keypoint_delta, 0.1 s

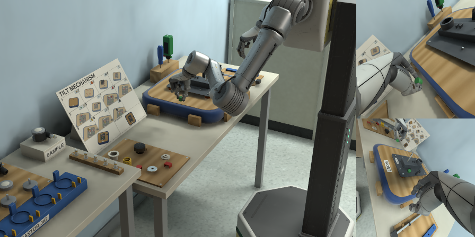R 349 936 2392, -1 100 0, -98 -1 -20, 26, tips 15 29 134, 26 71 135, 6 72 135, -11 43 71. L 6 996 2042, 0 100 0, 75 0 -67, 7, tips 16 -34 134, 17 -66 136, 7 -48 68, -11 -46 60. Base. Camera 1116, 0 48 88, 100 0 0

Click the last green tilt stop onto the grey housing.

R500500500495500500504500501t500500500i500500500m500499500r500500500 L530494544493500506505500498t502483494i502516494m500500500r500501501 B500500500
